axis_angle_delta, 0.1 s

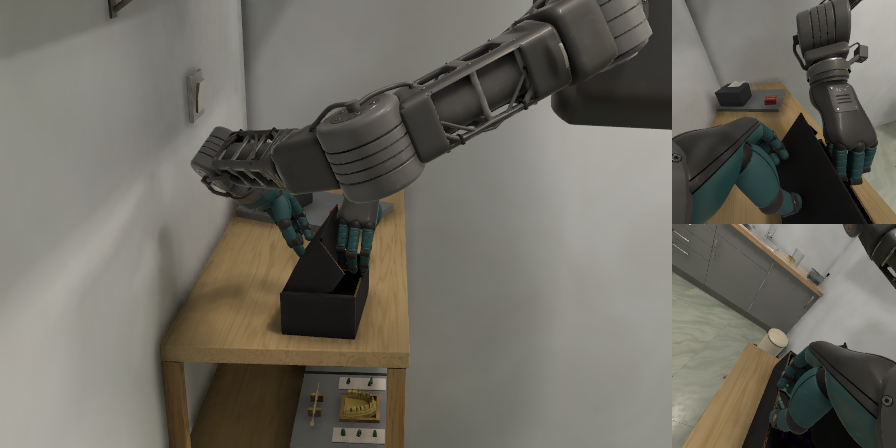R 369 83 949, 5 0 -100, -5 100 0, 30, tips 15 24 124, 21 69 125, 4 70 125, -12 69 122. L 468 117 989, -45 -5 -89, -19 98 4, 49, tips 15 -15 124, 22 -79 125, 4 -79 125, -12 -80 122. Base. Camera 86 1262 1473, 25 -90 -35, -96 -27 -1

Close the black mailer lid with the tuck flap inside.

right position: 0.0 0.0 0.0; rotation: 0.18 0.63 -0.75 0.2; gripper: 3.0; thumb: 0.0 0.0 0.0; index: 0.0 0.0 0.0; middle: 0.0 0.0 0.0; ring: 0.0 0.1 0.0
left position: -0.1 0.1 -0.4; rotation: -0.63 -0.25 0.74 0.2; gripper: 5.0; thumb: 0.0 0.1 0.0; index: -0.1 -0.1 0.0; ring: 0.0 0.0 0.0
base: 0.0 0.0 0.0
